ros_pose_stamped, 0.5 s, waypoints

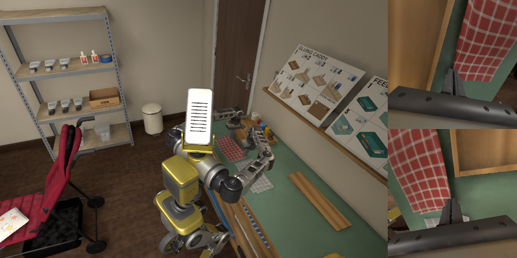R 512 62 22, -11 15 -98, 94 -31 -15, 2. L 578 263 22, -14 5 -99, -94 32 15, 2. Base. Camera -473 -623 1093, 49 63 -60, 79 -61 0
right_pose: {position: {x: 0.5117, y: 0.0617, z: 0.0215}, orientation: {x: -0.810, y: -0.578, z: 0.002, w: 0.093}}
right_gripper: {position: 0.0020}
left_pose: {position: {x: 0.5779, y: 0.2630, z: 0.0219}, orientation: {x: 0.581, y: -0.810, z: -0.062, w: 0.042}}
left_gripper: {position: 0.0021}
base: {forward: 0.0000, left: 0.0000, turn_left: 0.000}

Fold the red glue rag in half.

right_pose: {position: {x: 0.5108, y: 0.0619, z: 0.0221}, orientation: {x: -0.810, y: -0.579, z: 0.003, w: 0.092}}
right_gripper: {position: 0.0130}
left_pose: {position: {x: 0.5780, y: 0.2636, z: 0.0221}, orientation: {x: 0.582, y: -0.810, z: -0.062, w: 0.042}}
left_gripper: {position: 0.0171}
